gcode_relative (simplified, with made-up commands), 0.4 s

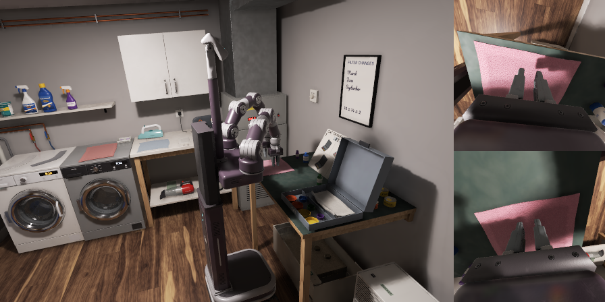R 392 190 923, -1 0 -100, -100 8 1, 22. L 412 366 922, 1 0 -100, 100 -7 1, 22. Base. Camera -395 -1356 1724, 25 90 -37, 95 -30 -8

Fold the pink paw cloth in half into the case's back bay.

T1 G91 G1 X7.8 Y1.1 Z-34.9 A-0.1 B0.0 C0.0 S43.5
T2 G91 G1 X0.9 Y-6.3 Z-33.7 A-0.1 B0.0 C-0.5 S40.4
